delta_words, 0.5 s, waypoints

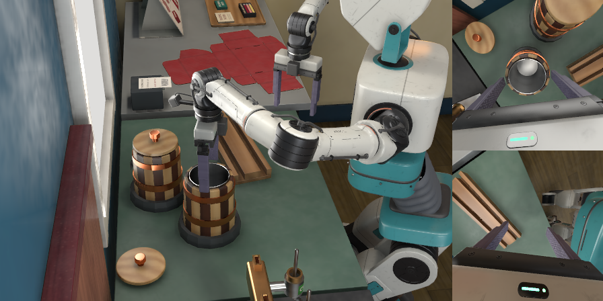R 207 929 1555, 0 100 0, 88 -1 -48, 105. L -41 938 1246, 0 100 0, 15 0 99, 128. Base. Camera 1130, 0 57 82, 100 0 0

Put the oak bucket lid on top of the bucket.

R right 0 L down 35 tipaway 0 B500500500
